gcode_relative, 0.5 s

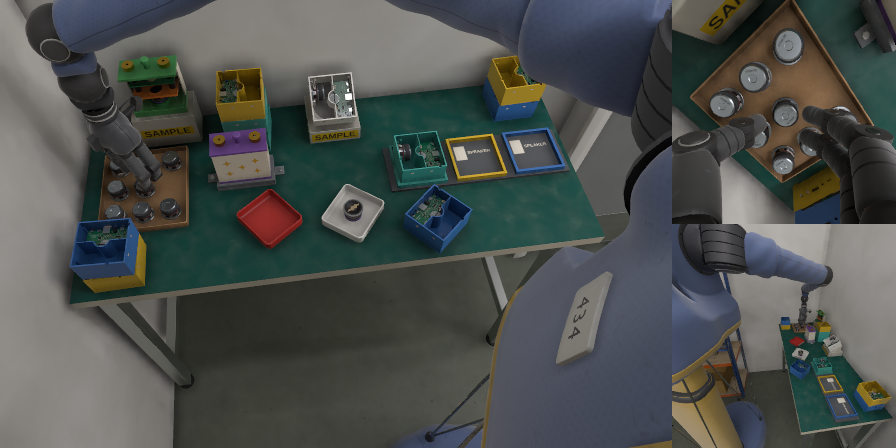R 899 -419 72, 0 -1 -100, -95 32 0, 40, tips 0 -32 177, 15 30 178, -15 30 178. Base. Camera 287 126 980, 15 -50 -85, -96 -27 -1

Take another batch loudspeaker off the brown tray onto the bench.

G91 G1 X0.7 Y1.2 Z-14.1 A0.0 B0.0 C0.0 S40.2
